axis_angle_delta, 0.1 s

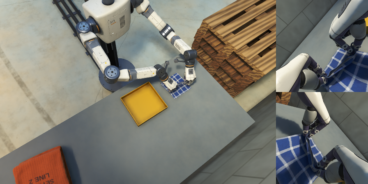R 665 39 847, 6 2 -100, 95 32 7, 0, tips 15 38 125, 26 48 125, 9 51 127, -10 43 56, -22 41 51. L 708 155 857, 6 -4 -100, -81 58 -7, 0, tips 14 -39 125, 19 -52 126, 4 -51 126, -13 -47 121, -28 -49 109. Base. Camera 878 -531 2006, -28 29 -91, 68 73 2

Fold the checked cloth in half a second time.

right position: 0.9 0.2 -0.6; rotation: -0.28 0.96 0.00 0.5; thumb: 0.3 2.4 -1.0; index: -0.5 -1.0 -0.4; middle: -0.4 -1.2 -0.7; ring: 0.0 0.0 0.0; little: 0.0 0.0 0.0
left position: 0.5 0.3 -0.8; rotation: 0.48 0.88 0.00 0.7; thumb: 0.4 -2.4 -1.0; index: 0.0 1.5 -0.6; middle: 0.0 0.6 -0.3; ring: 0.0 -0.1 0.0; little: 0.0 -0.1 0.0
